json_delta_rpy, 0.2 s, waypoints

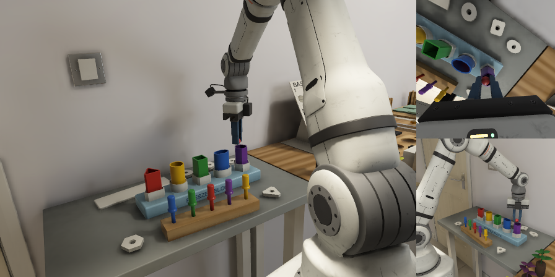R 534 -194 136, 0 0 -100, 51 -86 0, 18. Base. Camera -94 346 409, 79 -54 -31, -58 -81 -6

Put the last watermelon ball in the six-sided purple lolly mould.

{"arm": {"position": {"x": -4.6, "y": -6.5, "z": 0.0}, "rotation": {"roll": -0.2, "pitch": 0.1, "yaw": 0.0}, "grip": 0.15}, "base": {"forward": -0.3, "left": 0.0, "turn_left": 0.0}}
